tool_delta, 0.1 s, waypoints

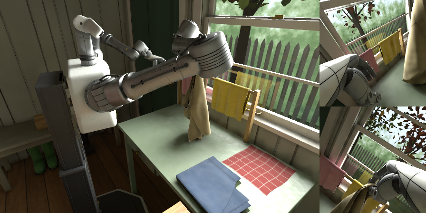R 224 246 1026, 21 92 32, 69 -37 62, 0, tips 19 51 131, 28 62 137, 5 58 135, -11 53 131. L 7 420 1302, 20 96 -21, -96 16 -22, 40, tips 14 -23 134, 25 -79 135, 7 -79 135, -11 -79 131. Base. Camera 1598, -1 46 89, 100 2 0

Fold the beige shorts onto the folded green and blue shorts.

R502499498499500500500t503530482i492473488m500489494r500501500 L472522531499501500503t500502500i500498500m500497500r500498500 B500500500
